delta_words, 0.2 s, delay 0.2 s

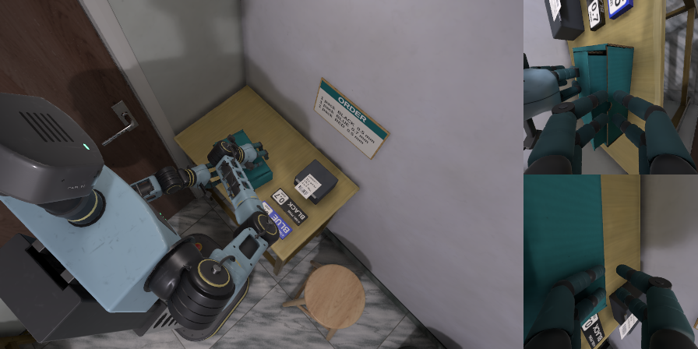R -9 1062 524, 55 76 34, 65 -65 40, 14, tips 19 -15 131, 19 15 131, -19 15 131, -19 -14 131. L -154 1062 455, 62 68 39, -58 73 -36, 6, tips 19 11 131, 19 -11 130, -19 -10 130, -19 10 130. Base. Camera 1161, 0 92 39, 100 0 0

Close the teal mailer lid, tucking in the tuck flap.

R left 2 down 7 near 2 tipaway 0 open 12t500487502i500500500m500499500r500487502 L left 44 up 41 away 82 tipnear 3 tipleft 4 open 18t500509500i500491501m500491501r500509501 B500500500
